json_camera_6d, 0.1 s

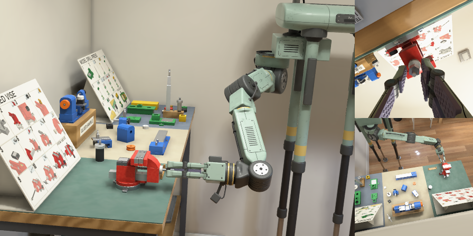R -11 150 1453, -99 -6 8, -6 -21 -98, 25. Base. Camera 1355, 4 -97 -24
{"arm": {"position": [-0.011, 0.150, 1.453], "rotation": [-0.078, 0.976, -0.205, -0.063, -0.210, -0.976], "gripper": 0.025}, "base": [0.000, 0.000, 0.000]}

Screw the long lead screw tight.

{"arm": {"position": [-0.010, 0.150, 1.454], "rotation": [-0.040, 0.968, 0.248, -0.092, 0.244, -0.965], "gripper": 0.025}, "base": [0.000, 0.000, 0.000]}
